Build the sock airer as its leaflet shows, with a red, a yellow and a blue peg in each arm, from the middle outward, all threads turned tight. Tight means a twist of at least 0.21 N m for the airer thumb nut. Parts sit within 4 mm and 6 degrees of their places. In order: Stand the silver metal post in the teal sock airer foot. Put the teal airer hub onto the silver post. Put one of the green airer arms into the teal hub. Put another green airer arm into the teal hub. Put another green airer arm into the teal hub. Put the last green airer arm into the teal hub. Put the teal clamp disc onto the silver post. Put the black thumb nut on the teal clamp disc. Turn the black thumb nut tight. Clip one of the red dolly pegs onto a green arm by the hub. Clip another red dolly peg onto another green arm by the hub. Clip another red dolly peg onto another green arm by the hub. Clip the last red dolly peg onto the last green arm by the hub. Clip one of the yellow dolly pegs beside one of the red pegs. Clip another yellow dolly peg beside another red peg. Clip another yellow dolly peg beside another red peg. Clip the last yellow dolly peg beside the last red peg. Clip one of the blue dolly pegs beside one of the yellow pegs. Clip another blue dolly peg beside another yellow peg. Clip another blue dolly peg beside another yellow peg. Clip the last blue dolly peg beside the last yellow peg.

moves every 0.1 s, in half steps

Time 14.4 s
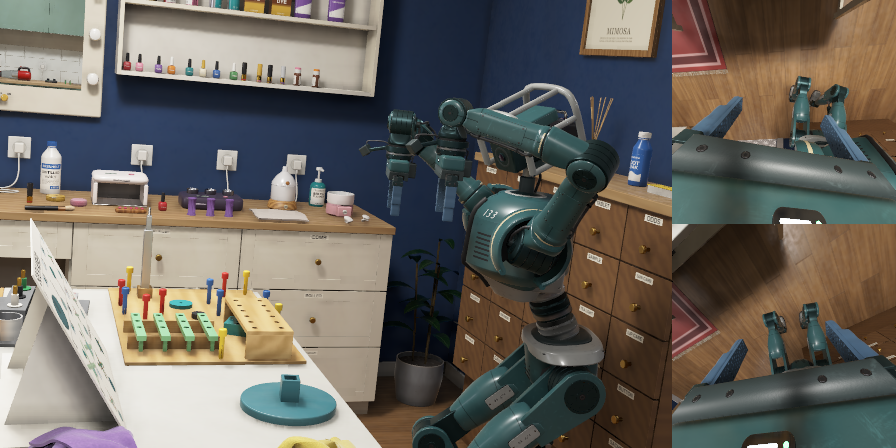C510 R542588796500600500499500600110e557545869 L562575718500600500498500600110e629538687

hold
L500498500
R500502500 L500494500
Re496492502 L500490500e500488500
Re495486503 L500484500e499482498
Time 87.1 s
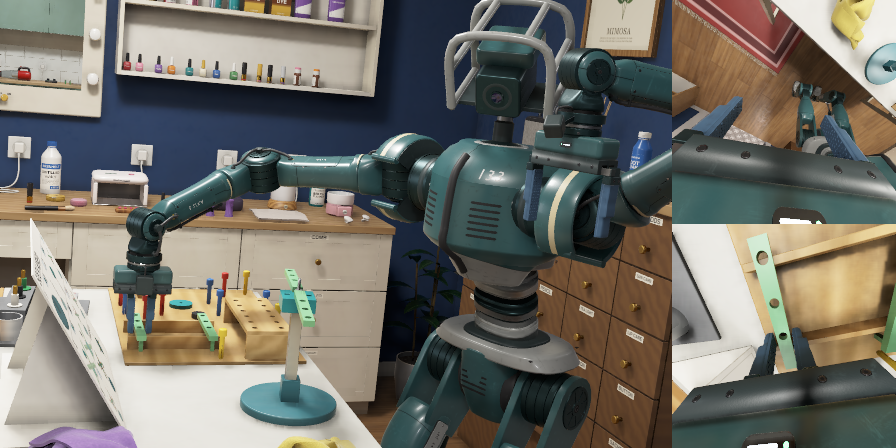C510 R414643681500600500595500530020e464561730 L584550558500600500435500576110e656506579

hold
hold
hold
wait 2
R500484500
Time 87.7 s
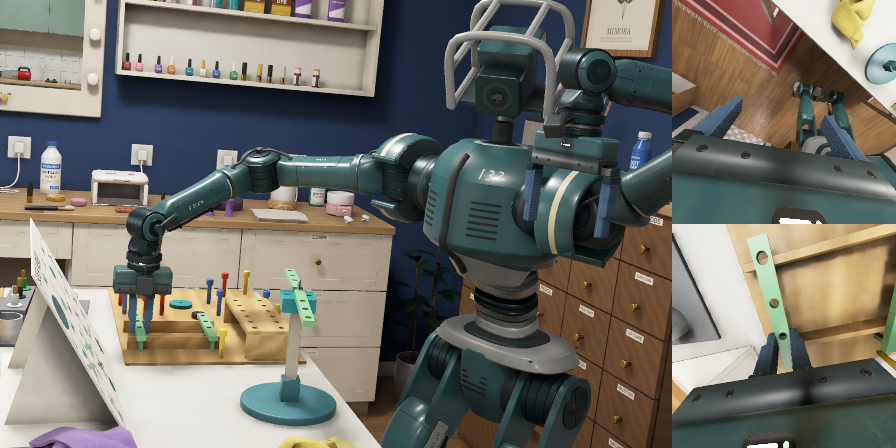C510 R414643681500600501595500530017e464561730 L584550558500600500435500576110e656506579

R502464499
R504440498
R506422494500496500500
R519408481499488498500
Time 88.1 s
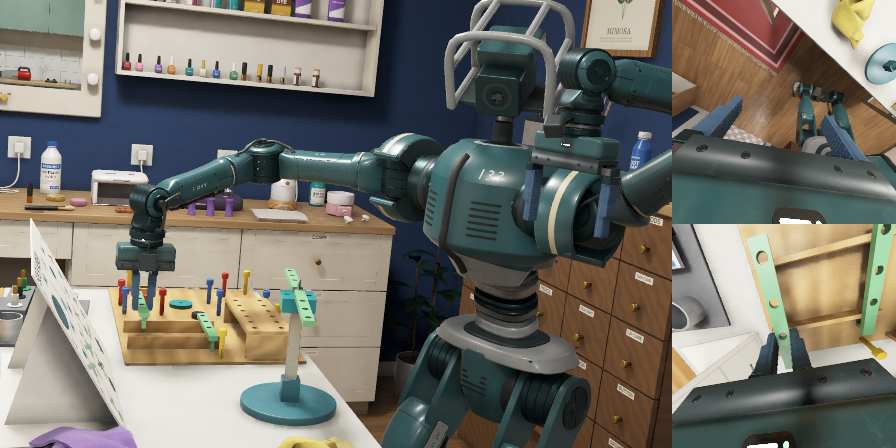C510 R415628680500600500594500533017e465557733 L584550558500600500435500576110e656506579

R538404464499476498500
R554416449500466500500
R566428433502456499500
R575442424502450499500e493474474
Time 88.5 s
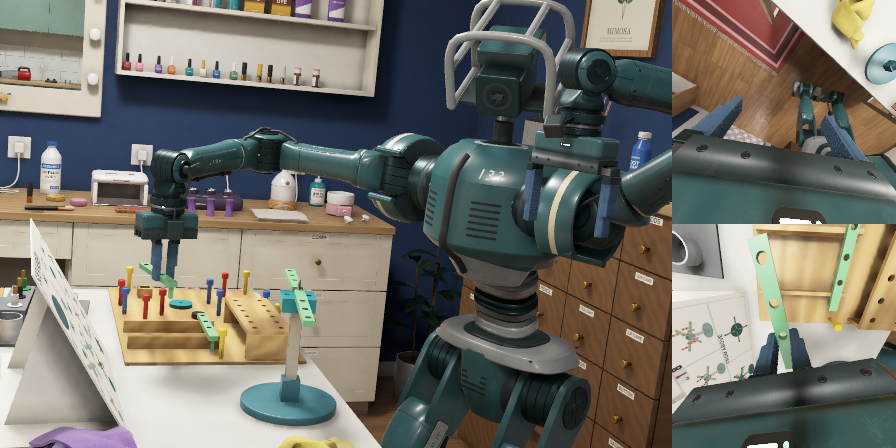C510 R428610667500600500581500558017e465551733 L584550558500600500435500576110e656506579

R581452418500448500500e492474468
R582456420500448500500
R584456419499446498500
R584458419499448498500
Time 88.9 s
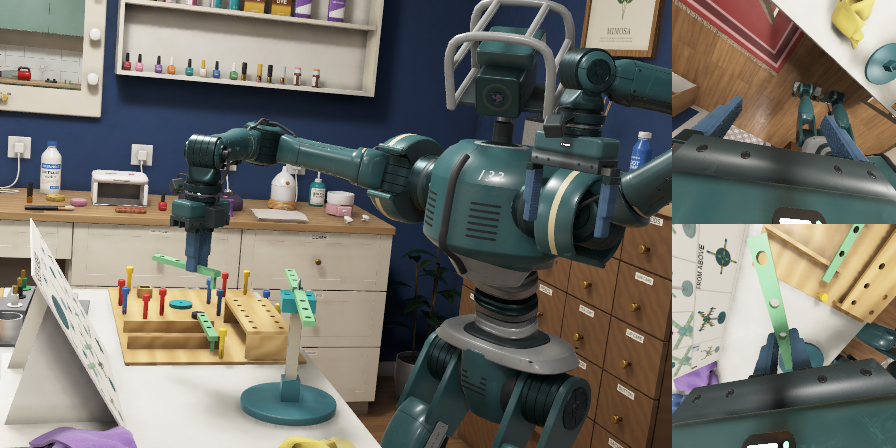C510 R446600650500600500552500586017e463546725 L584550558500600500435500576110e656506579

R583458418500448500500
R583456418500446500500
R580458421500446500500e500472423
R578462425500450500500e504472423
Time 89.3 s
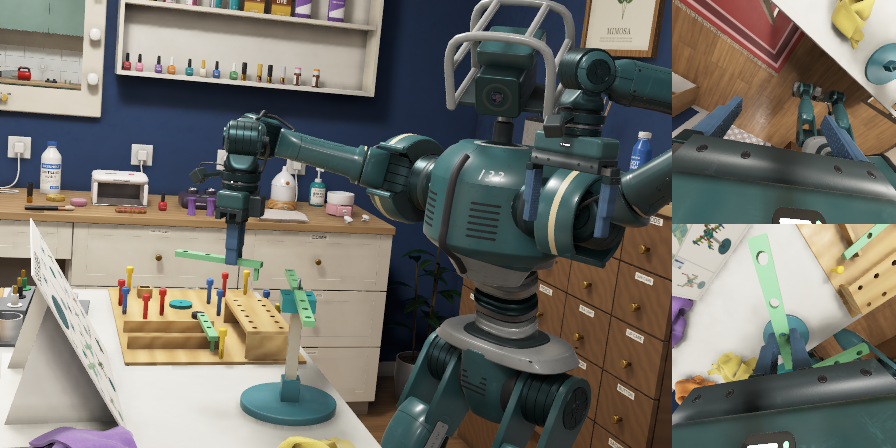C510 R464591632500600500513500599017e462541709 L584550558500600500435500576110e656506579

R572470430499454498500e507478428
R558484442499464498500
R543498457500472500500
R525512475500482500500
